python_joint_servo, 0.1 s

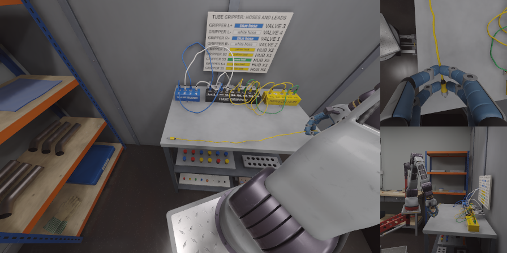R joints 76 26 113 23 48 -73, 473 -452 78, 27 13 -95, 91 -35 21, 0, tips 19 -13 146, 18 -2 143, -18 11 144, -18 -12 144. Torso joints 410. Camera 287 166 500, 64 -20 -74, -30 -95 0
arm.servo_j([1.320, 0.455, 1.964, 0.407, 0.831, -1.267])
arm.gripper.move(0.000)
arm.move_thumb(0.019, -0.013, 0.146)
arm.move_index(0.018, -0.002, 0.143)
arm.move_middle(-0.018, 0.011, 0.144)
arm.move_ring(-0.018, -0.012, 0.144)
torso.move(0.410)

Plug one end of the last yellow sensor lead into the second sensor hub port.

arm.servo_j([1.370, 0.520, 1.877, 0.678, 0.998, -1.442])
arm.move_thumb(0.019, 0.018, 0.127)
arm.move_index(0.018, -0.034, 0.117)
arm.move_middle(-0.018, -0.024, 0.121)
arm.move_ring(-0.018, 0.023, 0.121)
